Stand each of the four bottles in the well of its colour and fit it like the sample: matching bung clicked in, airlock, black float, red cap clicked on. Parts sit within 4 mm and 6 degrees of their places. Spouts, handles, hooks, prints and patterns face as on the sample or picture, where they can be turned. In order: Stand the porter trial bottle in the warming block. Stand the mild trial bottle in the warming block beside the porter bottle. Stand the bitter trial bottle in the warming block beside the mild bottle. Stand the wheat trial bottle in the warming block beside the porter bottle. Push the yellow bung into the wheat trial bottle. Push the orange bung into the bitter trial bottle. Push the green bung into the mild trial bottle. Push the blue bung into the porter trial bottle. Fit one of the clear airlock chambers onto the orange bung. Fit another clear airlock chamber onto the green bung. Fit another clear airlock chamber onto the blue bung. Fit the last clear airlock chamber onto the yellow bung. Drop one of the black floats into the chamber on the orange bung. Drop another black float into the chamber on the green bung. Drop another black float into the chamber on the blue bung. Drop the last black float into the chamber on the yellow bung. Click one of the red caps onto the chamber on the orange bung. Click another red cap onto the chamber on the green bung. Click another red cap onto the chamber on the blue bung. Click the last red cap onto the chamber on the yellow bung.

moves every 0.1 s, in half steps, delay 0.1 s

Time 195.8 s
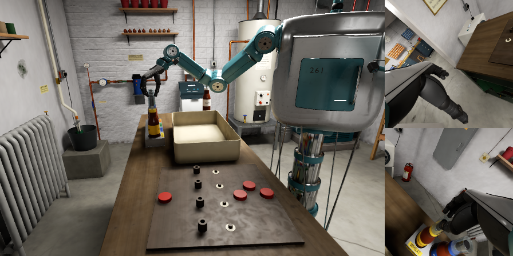C520 R450548503499599487406494466025t515527625i524567626m506567626e532539534 L628548371500600500536500593096t515512623i521394624m504394625e708517386

R521534407502494501500t500490500e505516482
R523538401502492501500
R523538401503490499500
R523538401503490499500
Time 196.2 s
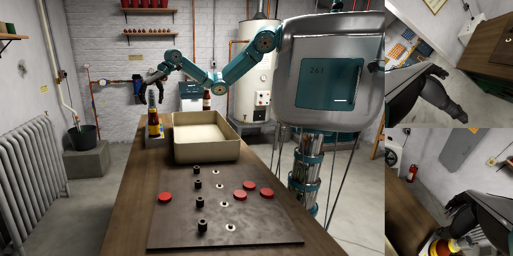C520 R455554484499599489408494461053t515513625i524581626m506581626e533542530 L628548370500600500536500593096t515512623i521394624m504394625e708517386

R522538400503492499500
R523538401502490501500
R523538401502490501500
R523538401504490500500
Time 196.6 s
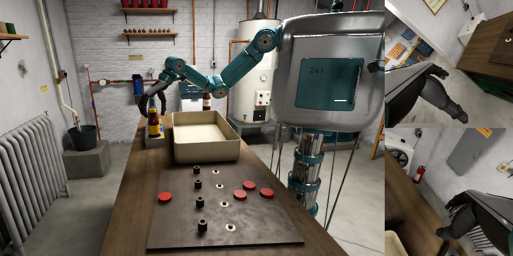C520 R460562463500600491411496455054t515512625i524581626m506582626e531544523 L628548370500600500536500593096t515512623i521394624m504394625e708517386

R522538400504490500500
R522538400502490501500
R523538401502490501500
R523538401503490499500
